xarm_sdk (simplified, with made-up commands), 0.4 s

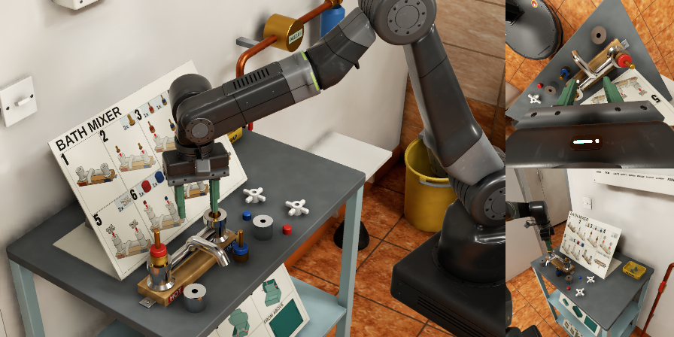R 413 414 166, 0 0 -100, 45 89 0, 50. Base. Camera -501 1161 1046, 59 -58 -56, -70 -72 0
arm.set_servo_cartesian([412.8, 413.9, 166.2, 179.9, -0.2, 153.4])
arm.set_gripper_position(388)
base.move(0.0, 0.0, 0.0)

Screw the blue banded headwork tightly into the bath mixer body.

arm.set_servo_cartesian([403.6, 370.1, 145.8, 179.9, -0.2, 171.3])
base.move(-0.1, 0.0, 0.0)
